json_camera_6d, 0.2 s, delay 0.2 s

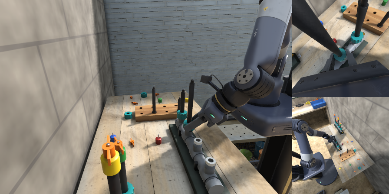R 149 92 545, -55 58 61, 49 -36 79, 36. Base. Camera 401, -4 -92 -39
{"arm": {"position": [0.149, 0.092, 0.545], "rotation": [-0.676, -0.732, 0.086, 0.494, -0.363, 0.790], "gripper": 0.036}, "base": [0.000, 0.000, 0.000]}

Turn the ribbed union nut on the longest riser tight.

{"arm": {"position": [0.145, 0.093, 0.545], "rotation": [-0.328, -0.869, 0.369, 0.915, -0.195, 0.354], "gripper": 0.026}, "base": [0.000, 0.000, 0.000]}
